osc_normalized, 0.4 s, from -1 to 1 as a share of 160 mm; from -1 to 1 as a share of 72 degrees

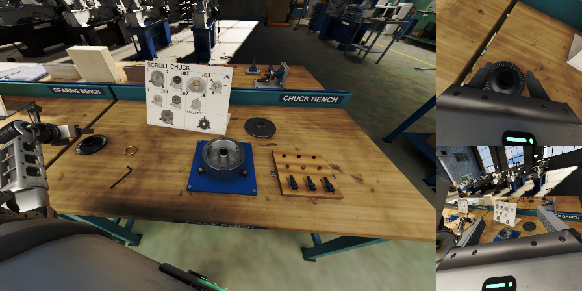R 259 -302 553, 68 73 -7, 73 -69 1, 110. L 363 725 84, 68 36 -64, 47 -88 0, 72. Base. Head 19 47. Camera 116 26 494, 65 22 -73, 32 -95 0

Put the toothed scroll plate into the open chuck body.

[0.000, 0.000, 0.000, 0.000, 0.000, 0.000, -1.00, 0.002, 0.002, -0.045, 0.000, 0.000, 0.000, -0.31, 0.000, 0.000, 0.000, 0.000, 0.000]
